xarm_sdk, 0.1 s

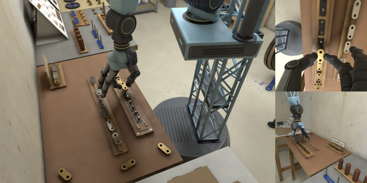R 425 242 72, 2 1 -100, 95 32 2, 17, tips 0 -23 176, 30 98 175, 0 17 178, -30 95 177. Camera 404 949 672, -4 -74 -67, -100 6 -1
arm.set_servo_cartesian([424.7, 242.0, 71.9, 178.8, -0.3, 108.8])
arm.set_gripper_position(94)
arm.move_thumb(0.0, -22.9, 175.8)
arm.move_index(30.3, 97.9, 174.8)
arm.move_middle(0.0, 17.3, 177.8)
arm.move_ring(-30.3, 94.9, 176.5)

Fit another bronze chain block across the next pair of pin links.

arm.set_servo_cartesian([423.6, 238.1, 71.0, 179.3, -0.1, 108.6])
arm.set_gripper_position(13)
arm.move_thumb(0.0, -15.5, 173.6)
arm.move_index(30.3, 94.4, 176.2)
arm.move_middle(0.0, 6.9, 174.1)
arm.move_ring(-30.3, 94.8, 176.6)
